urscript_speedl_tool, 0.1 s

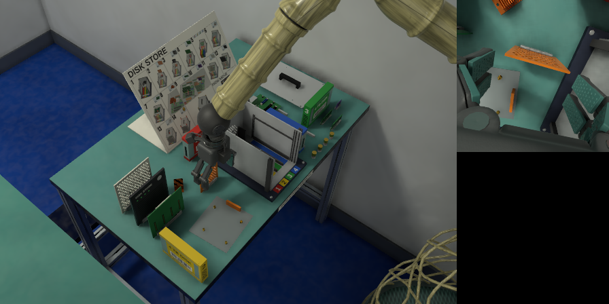R -40 1105 837, -2 100 1, 64 0 77, 102. Base. Camera 1187, 0 77 64, 100 0 0

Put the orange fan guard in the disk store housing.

speedl(in_tool([-0.002, 0.004, 0.012, 0.00, 0.00, 0.00]), a=5)
rq_move(23)
set_base([0.000, 0.000, 0.00])
